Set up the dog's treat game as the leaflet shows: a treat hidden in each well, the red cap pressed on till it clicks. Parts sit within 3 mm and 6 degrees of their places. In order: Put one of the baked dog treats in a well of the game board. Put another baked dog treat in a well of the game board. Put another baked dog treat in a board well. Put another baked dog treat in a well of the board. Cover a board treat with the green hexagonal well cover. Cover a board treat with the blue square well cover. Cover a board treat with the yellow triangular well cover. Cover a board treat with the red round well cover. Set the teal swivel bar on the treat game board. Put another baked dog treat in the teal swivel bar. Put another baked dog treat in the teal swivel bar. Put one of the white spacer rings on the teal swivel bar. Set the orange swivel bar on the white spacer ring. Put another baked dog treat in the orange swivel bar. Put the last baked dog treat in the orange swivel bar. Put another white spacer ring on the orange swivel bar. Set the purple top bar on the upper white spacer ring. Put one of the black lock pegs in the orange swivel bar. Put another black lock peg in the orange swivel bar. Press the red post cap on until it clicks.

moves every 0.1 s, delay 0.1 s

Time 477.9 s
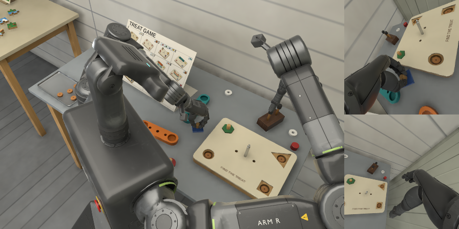C549 R583639383500600500584500554096t515488623i521606624m504606625r487607622l472604602e582622299 L533731431500600501402500482009t515466624i524444625m506441625r490457556l478458551e448657476

L542496458500514500500
L541496457500514499500e556499482
L541495456500514499500e554497479
L540495457500513499500e551495476
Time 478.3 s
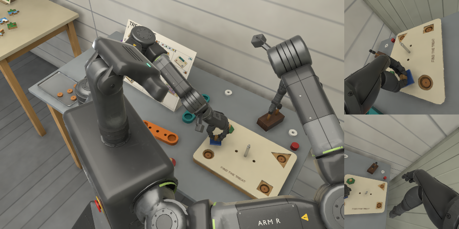C549 R583639383500600500584500554096t515488623i521606624m504606625r487607622l472604602e582622299 L550729414500600501400500501009t515466624i524444625m506441625r490457556l478458551e472657471

L539496456500513500500
L539496456500514500500
L539495456500514499500
L540495457500514499500e541496465
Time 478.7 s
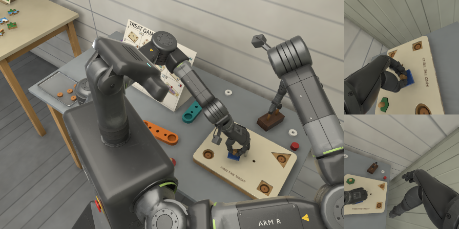C549 R583639383500600500584500554096t515488623i521606624m504606625r487607622l472604602e582622299 L567728397499600501402499521009t515466624i524444625m506441625r490457556l478458551e492655461

L539496456500513499500e539495462
L539497457500513499500
L537500458500513499500
L534504462500512500500
